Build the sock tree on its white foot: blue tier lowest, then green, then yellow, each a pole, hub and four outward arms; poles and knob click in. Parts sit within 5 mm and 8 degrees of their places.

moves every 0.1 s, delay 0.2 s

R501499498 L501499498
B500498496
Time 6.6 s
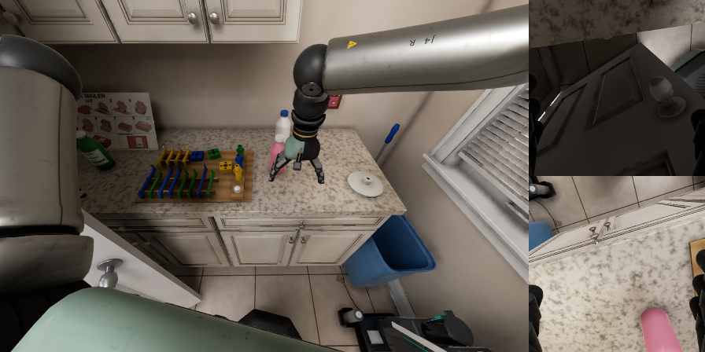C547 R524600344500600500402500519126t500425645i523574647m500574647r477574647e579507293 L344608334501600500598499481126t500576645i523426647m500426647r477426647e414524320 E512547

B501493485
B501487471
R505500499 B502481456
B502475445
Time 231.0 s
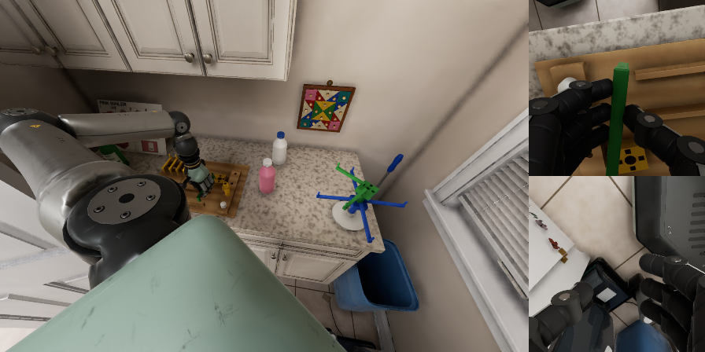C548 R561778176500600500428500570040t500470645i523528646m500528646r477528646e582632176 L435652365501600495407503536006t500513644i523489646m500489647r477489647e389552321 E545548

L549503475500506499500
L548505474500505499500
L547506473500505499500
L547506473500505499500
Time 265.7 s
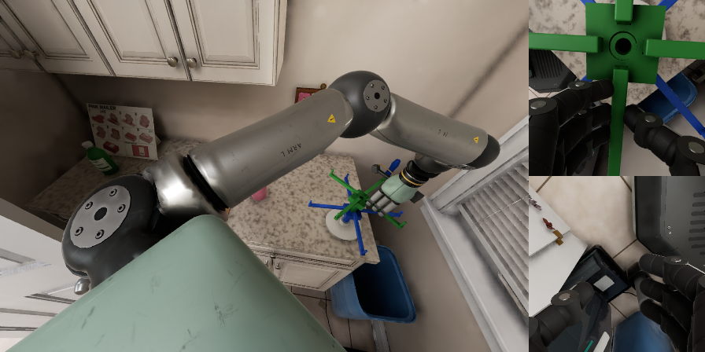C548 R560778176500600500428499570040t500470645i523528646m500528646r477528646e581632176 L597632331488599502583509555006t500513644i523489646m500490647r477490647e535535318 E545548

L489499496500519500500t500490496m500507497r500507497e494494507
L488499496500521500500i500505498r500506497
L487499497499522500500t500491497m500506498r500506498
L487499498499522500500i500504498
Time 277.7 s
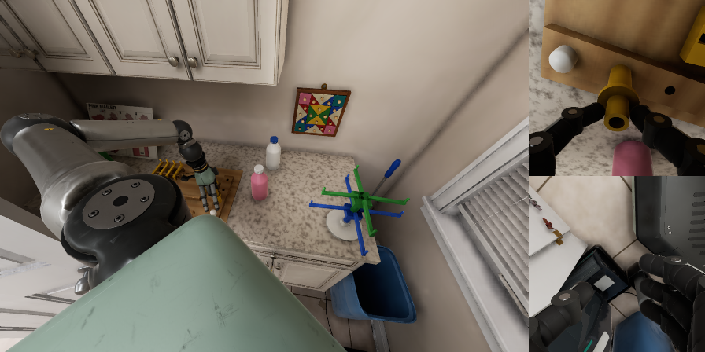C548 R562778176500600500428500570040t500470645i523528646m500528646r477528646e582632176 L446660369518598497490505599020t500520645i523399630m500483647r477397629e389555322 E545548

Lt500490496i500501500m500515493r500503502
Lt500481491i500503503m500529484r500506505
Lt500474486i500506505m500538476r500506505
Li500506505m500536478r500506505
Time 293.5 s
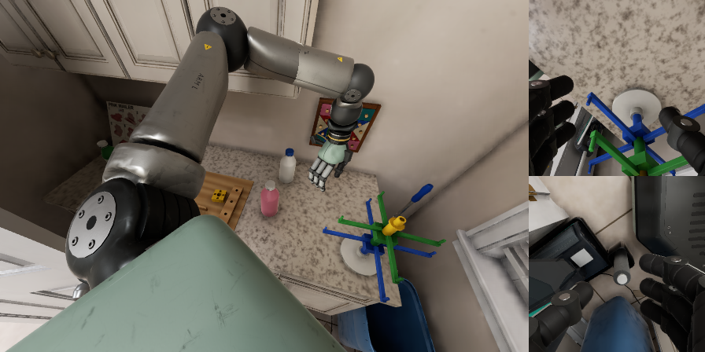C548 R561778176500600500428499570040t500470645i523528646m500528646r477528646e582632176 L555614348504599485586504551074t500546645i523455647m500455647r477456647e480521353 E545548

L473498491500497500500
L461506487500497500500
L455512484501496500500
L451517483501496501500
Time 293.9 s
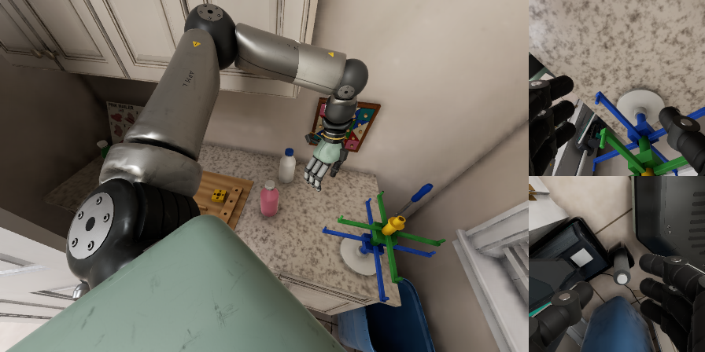C548 R561778176499600500428499570040t500470645i523528646m500528646r477528646e581632175 L548612346504599486584504554074t500546645i523455647m500455647r477456647e472521354 E545548

L453518484500496501500e462511503
L454521484500495501500e461514502
L456522483500495501500e463517501
L455526483501495501500e463520500
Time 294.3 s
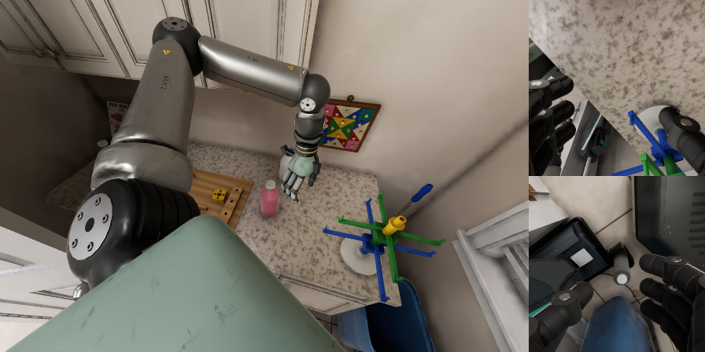C548 R561778177500600500428500570040t500470645i523528646m500528646r477528646e582632176 L531618340504599487581504558074t500546645i523455647m500455647r477456647e455525356 E545548

L456529484501495501500e466521498
L459531485501494501500e469524497
L460533486501493501500e466532496
L462535489501492501500e467535493
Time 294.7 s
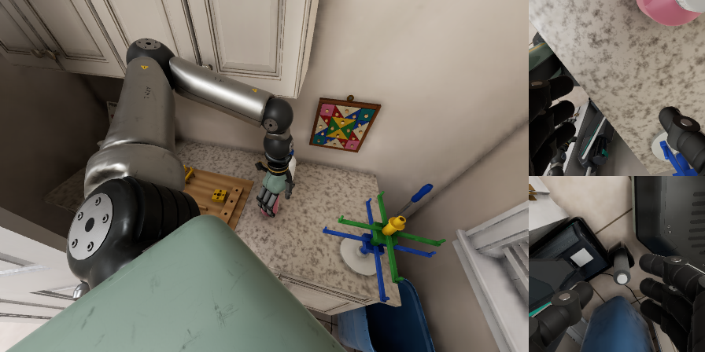C548 R561778177500600500428500570040t500470645i523528646m500528646r477528646e582632176 L510631333505599489576504565074t500546645i523455647m500455647r477456647e439534356 E545548

L462537494501492501500e465532489
L464538501501491501500e466530486
L465538507502489502500e468527483
Re501500500 L466535516502488502500
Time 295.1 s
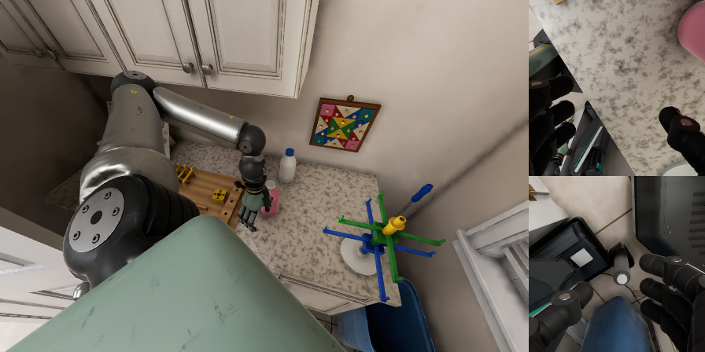C548 R561778177500600500428500570040t500470645i523528646m500528646r477528646e582632176 L494646329505599490568504573074t500546645i523455647m500455647r477456647e424548352 E545548

L467530524502488502500
L467523532502487502500
L467515538502487502500
L469505540502488501500
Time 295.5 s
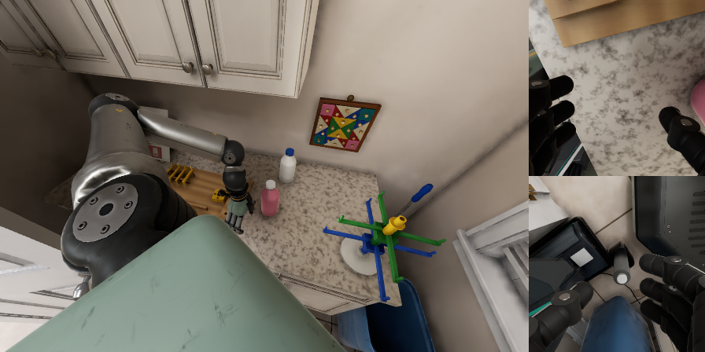C548 R561778177500600500428500570040t500470645i523528646m500528646r477528646e582632176 L479661336504600493554504584074t500546645i523455647m500455647r477456647e411556345 E545548

L468500541502487502500
L469493539501488502500
L469488539501489502500
R500500499 L469487538501490502500
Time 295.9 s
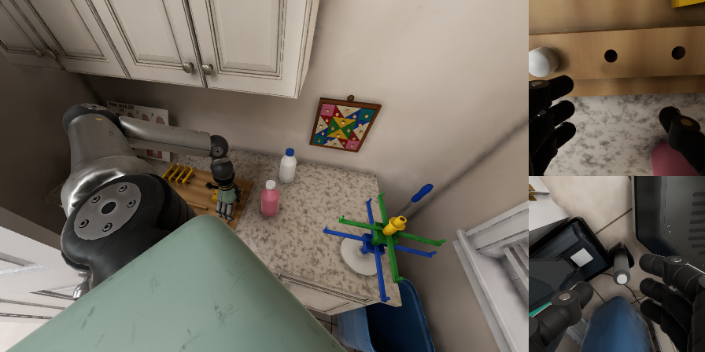C548 R562778177500600500428500570040t500470645i523528646m500528646r477528646e583632176 L465666353503600496537503593074t500546645i523455647m500455647r477456647e402558337 E545548

L469490537501491502500
L474497531501492502500
L480504523501493501500
L488509514501496501500
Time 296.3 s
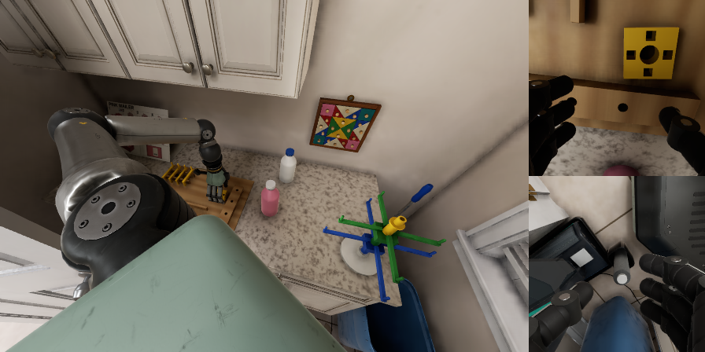C548 R562778177500600500428500570040t500470645i523528646m500528646r477528646e583632176 L451661371501600497522503598074t500546645i523455647m500455647r477456647e398558333 E545548

L495511505
L499507500
hold
hold
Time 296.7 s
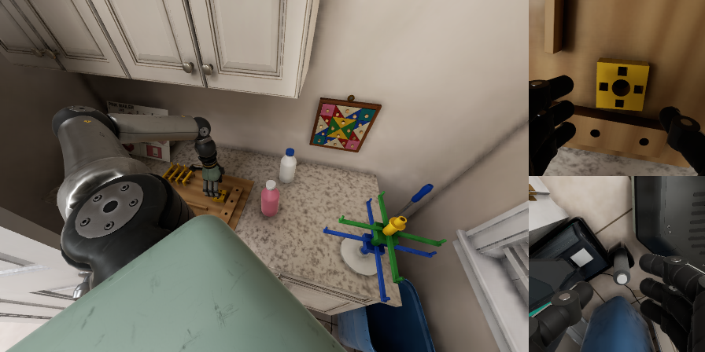C548 R562778176500600500428500570040t500470645i523528646m500528646r477528646e583632176 L446665378500600497515503599074t500546645i523455647m500455647r477456647e400558335 E545548

hold
hold
L501498499
L502498499
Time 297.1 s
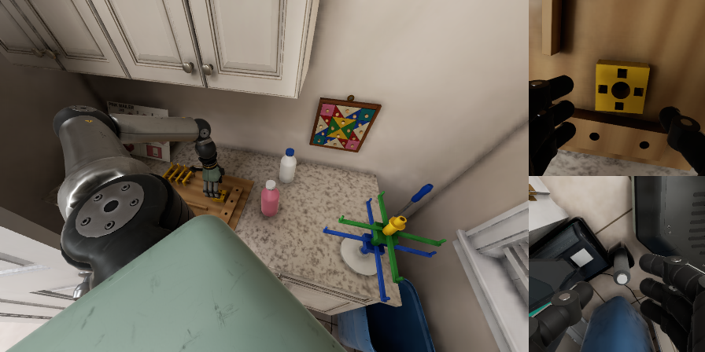C548 R561778177500600500428500570040t500470645i523528646m500528646r477528646e583632176 L445666378500600497515503599074t500546645i523455647m500455647r477456647e400558335 E545548

hold
L501499498
hold
hold
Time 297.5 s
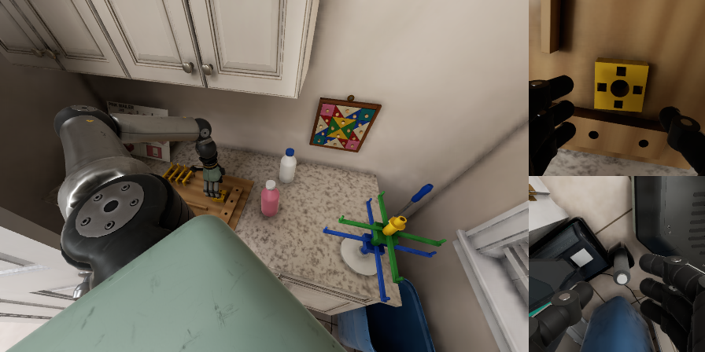C548 R561778177500600500428500570040t500470645i523528646m500528646r477528646e582632176 L446665378500600497515503599074t500546645i523455647m500455647r477456647e400558335 E545548

L499503499
L499509499
L498516500
L498521500501500500500
L499522500
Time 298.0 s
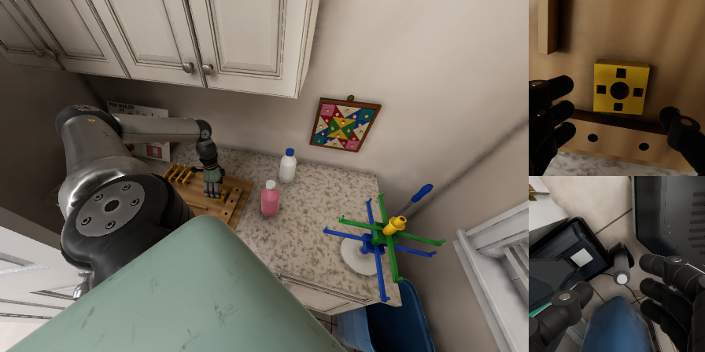C548 R561778177500600500428500570040t500470645i523528646m500528646r477528646e583632176 L446668379500600497515503599074t500546645i523455647m500455647r477456647e401558336 E545548

L499520499
L499515499
L500510498
L499505498
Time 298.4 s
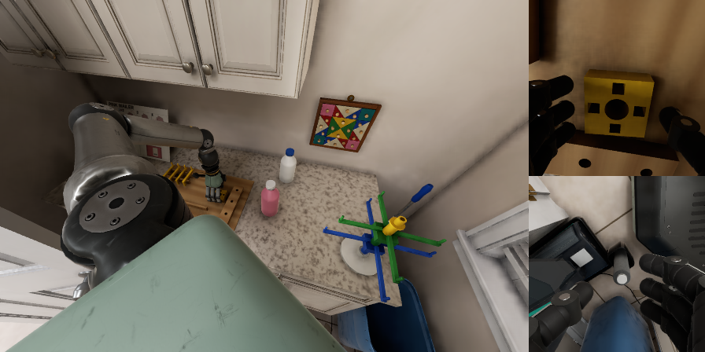C548 R561778177500600500428500570040t500470645i523528646m500528646r477528646e582632176 L445677379500600498515502599074t500546645i523455647m500455647r477456647e405558339 E545548

L500501499
hold
hold
L500499498500500501500t500499500i500502500m500502500r500501500
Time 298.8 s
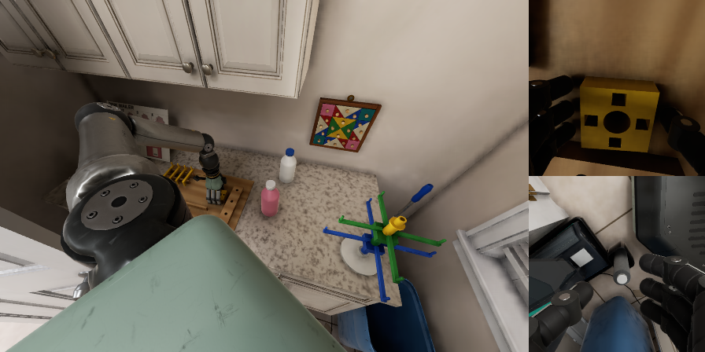C548 R561778176500600500428500570040t500470645i523528646m500528646r477528646e582632176 L445681379500600498515502599074t500546645i523455647m500455647r477456647e406559340 E545548

Lt500495500i500505500m500505500r500505500
hold
Li500505500m500505500r500505500
Lt500496500i500505500m500505500r500505500
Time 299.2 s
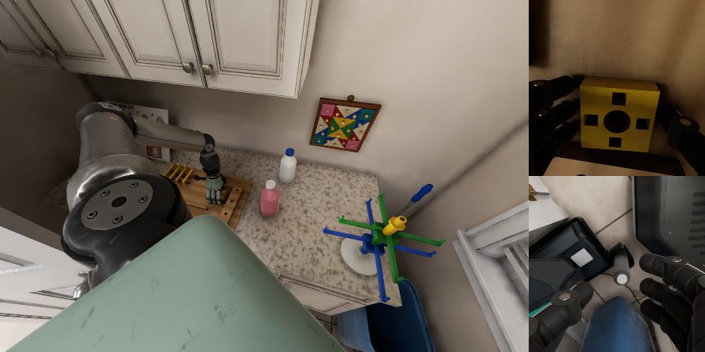C548 R561778176500600500428500570040t500470645i523528646m500528646r477528646e582632176 L445681379499600498515502599069t500545645i523458647m500458647r477458647e407559341 E545548

Lt500495500i500505500m500505500r500505500
Li500505500m500505500r500505500
L501499499t500495500i500505500m500505500r500505500
Lt500499500i500505500m500505500r500505500
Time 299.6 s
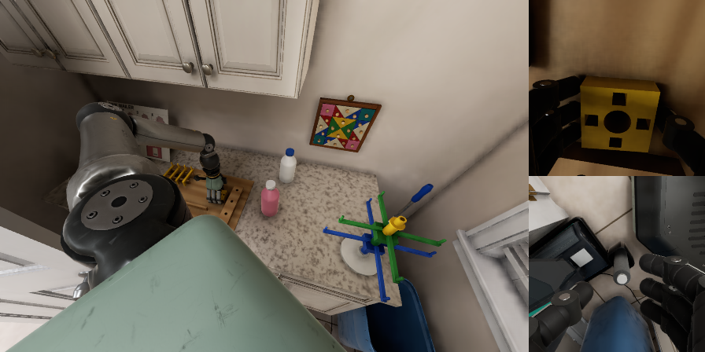C548 R561778176500600500428500570040t500470645i523528646m500528646r477528646e582632176 L445681379499600498515502599059t500540645i523463647m500463647r477463647e407559341 E545548

Li500501500m500501500r500501500
Lt500484497i500507499m500507499r500507499
Lt500469491i500513497m500513497r500513497
Lt500460485i500519495m500519495r500519495
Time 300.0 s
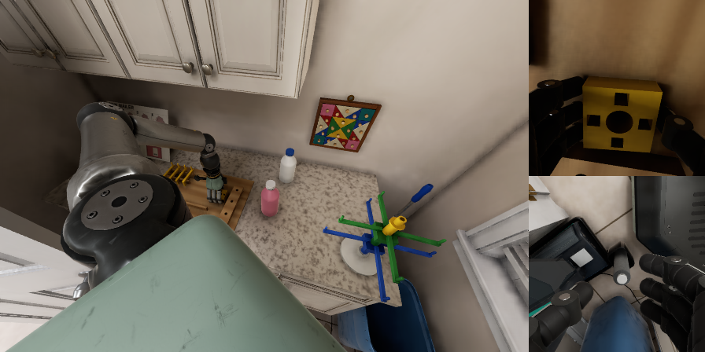C548 R561778177500600500428500570040t500470645i523528646m500528646r477528646e582632176 L445681379499600498515502599057t500540645i523466647m500466647r477466647e407559341 E545548

Lt500463486i500520495m500520495r500520495
L500497498t500462486i500522494m500522494r500522494
L500491498
L500482499t500463487i500522495
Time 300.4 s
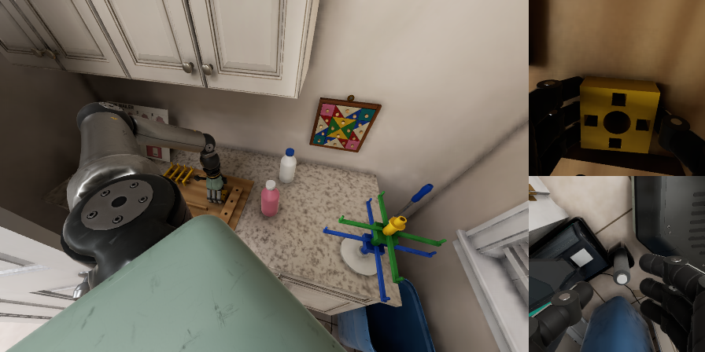C548 R561778176500600500428500570040t500470645i523528646m500528646r477528646e582632176 L445681379499600498515502599053t500536644i523466647m500466647r477466647e407559341 E545548

L501469499503500500500
L502457498507500501500
L503450497516501503500
L505446498525502504500
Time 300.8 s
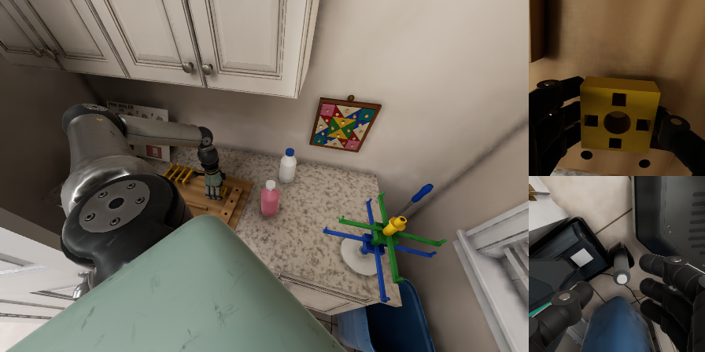C548 R561778176500600500428500570040t500470645i523528646m500528646r477528646e582632175 L445671379499600501515499599053t500536644i523466647m500466647r477466647e402558337 E545548

L507445499531503504500
L511447502532504503500e480504469
L516449506525504501500
L520453511515503499500
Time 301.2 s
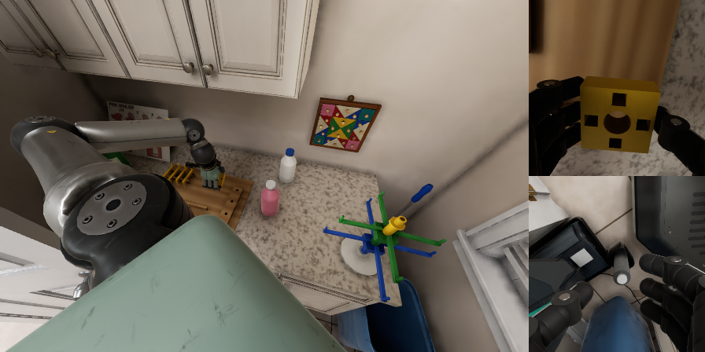C548 R562778177500600500428500570040t500470645i523528646m500528646r477528646e583632176 L448648380494592539519463591053t500536644i523466647m500466647r477466647e390557323 E545548

L527460517508502498500
L533468521503502496500
L540479524500502495500
L544487525500503495500
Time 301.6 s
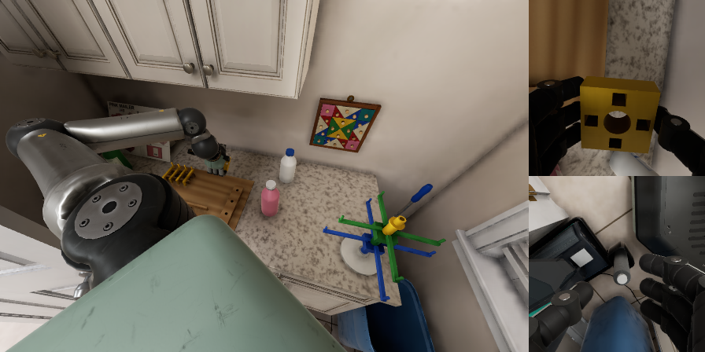C548 R562778177500600500428500570040t500470645i523528646m500528646r477528646e582632176 L458629386498582557522444580053t500536644i523466647m500466647r477466647e389558322 E545548

L547490522500503495500
L549489518500503495500
L551488510499503495500
L552487502499504495500
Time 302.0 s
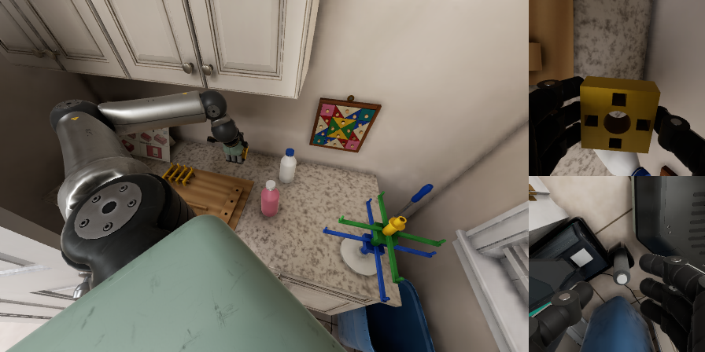C548 R561778176500600500428500570040t500470645i523528646m500528646r477528646e582632176 L477623397506582557521443580053t500536644i523466647m500466647r477466647e400555335 E545548

L553485495499504495500
L551484489500504495500
L550484485499504495500
L550484482499504495500e534489516
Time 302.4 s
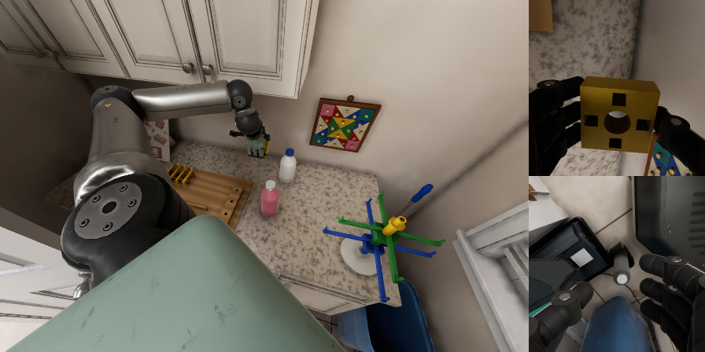C548 R561778176500600500428500570040t500470645i523528646m500528646r477528646e582632176 L499618398515582554521443580053t500536644i523466647m500466647r477466647e415552347 E545548

L547483479499505496500e533488514
L544482474498505496500e532483511
L542482468498505496500e532473508
L539481464498506496500e531467504
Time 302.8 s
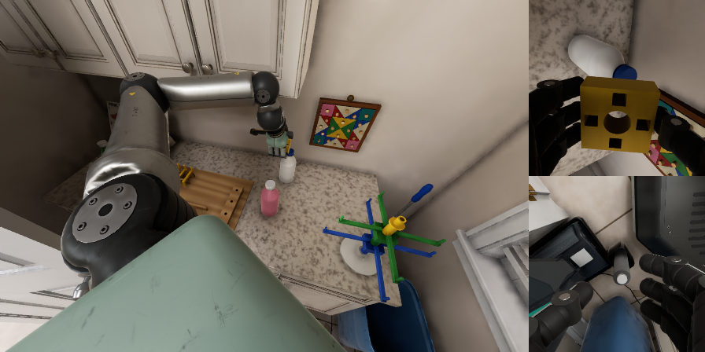C548 R561778176500600500428500570040t500470645i523528646m500528646r477528646e582632176 L518612391523582552523443579053t500536644i523466647m500466647r477466647e429548355 E545548

L534480461498506497500e529465501
L532480459498506497500e529461497
L531480457498507497500e528464495
L530481457497507497500e529474495
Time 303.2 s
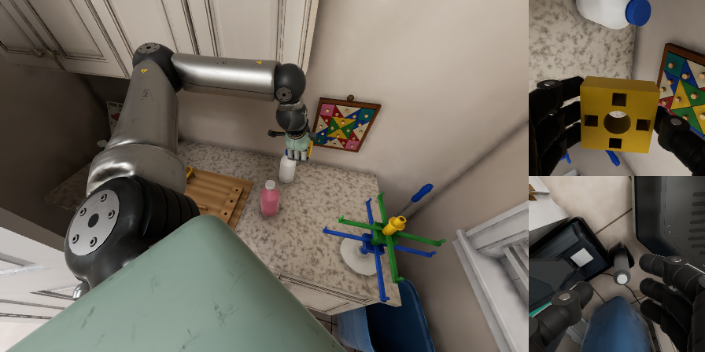C548 R561778176500600500428500570040t500470645i523528646m500528646r477528646e582632175 L535604377531582547526444579053t500536644i523466647m500466647r477466647e442535357 E545548

L529482457497507498500e529480496
L529483458497508498500e529483495
L529483458498509498500
L528483457497509499500
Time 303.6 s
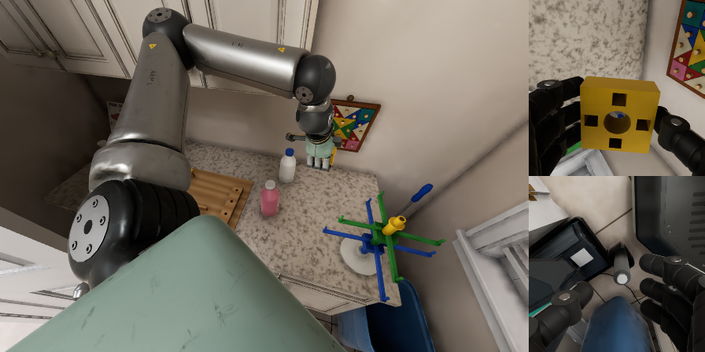C548 R561778177500600500428500570040t500470645i523528646m500528646r477528646e582632176 L549596358539582541532446578053t500536644i523466647m500466647r477466647e455522355 E545548

L528484457496510502500
L530484457494512506500e536483488
L533486458492513510500e541476480
L536487460492514514500e546473473
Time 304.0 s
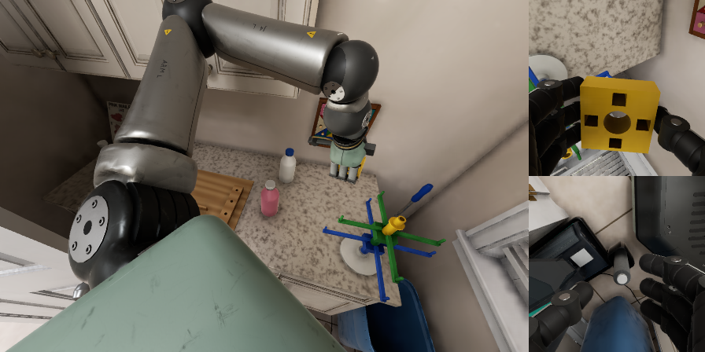C548 R561778176500600500428500570040t500470645i523528646m500528646r477528646e582632176 L563589338543585530545451575053t500536644i523466647m500466647r477466647e468515352 E545548

L538489463493514516500e554481470
L541491462493514517500e561489465
L541496464493513516500e562490456
L541499467495512515500e560491447
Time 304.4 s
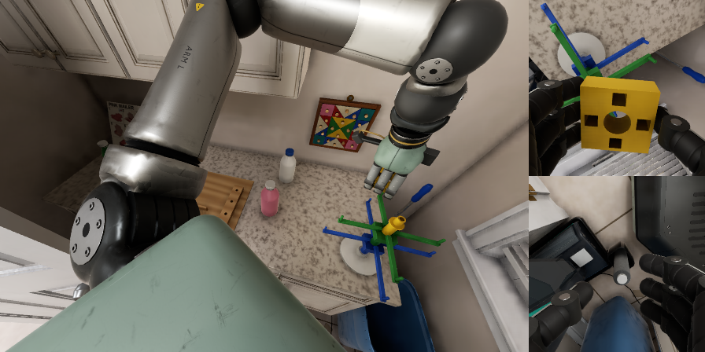C548 R561778177500600500428499570040t500470645i523528646m500528646r477528646e582632176 L580584320527595512568472567053t500536644i523466647m500466647r477466647e489505342 E545548

L537507471497510513500e558501447
L530517476497508511500e551514454
L520528484498506508500
L513534491499504506500
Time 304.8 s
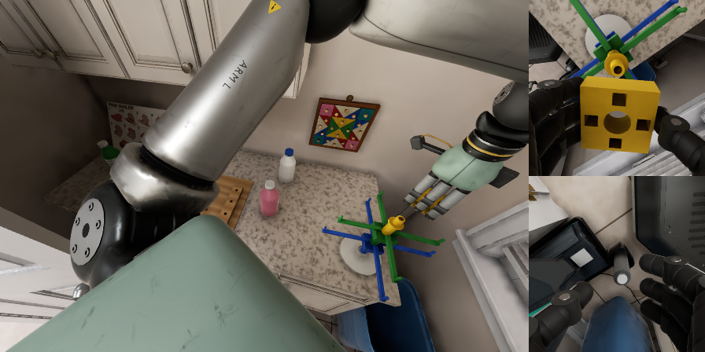C548 R561778177499600500428499570040t500470645i523528646m500528646r477528646e581632176 L595586308508600503582492557053t500536644i523466647m500466647r477466647e515502320 E545548

L505529496499502503500
L500520499
L497509500
L497502499
